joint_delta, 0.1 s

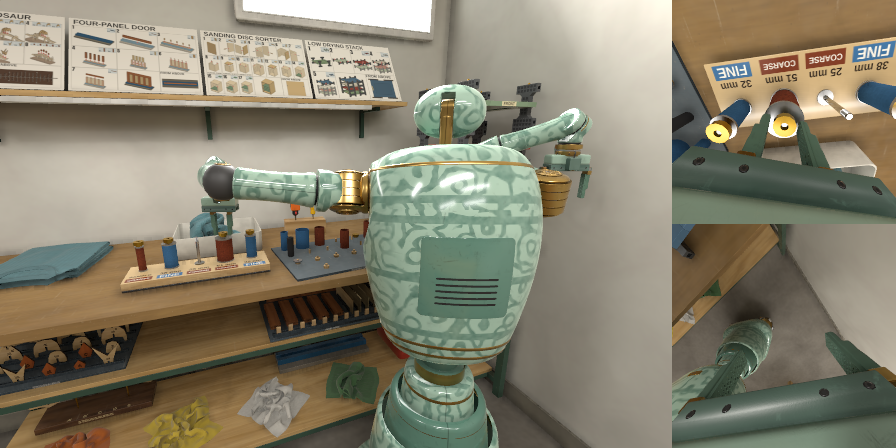R joints 111 -20 63 124 10 140 15, 319 -419 267, 0 0 -100, 0 -100 0, 110. L joints 78 106 -68 85 -119 110 128, 299 677 137, 0 0 -100, -8 100 0, 38. Torso joints 249. Base. Camera -737 209 445, 96 7 -26, 7 -100 -1

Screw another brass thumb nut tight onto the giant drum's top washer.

R502500500500499500500500 L535496479499480518736485 B500500500
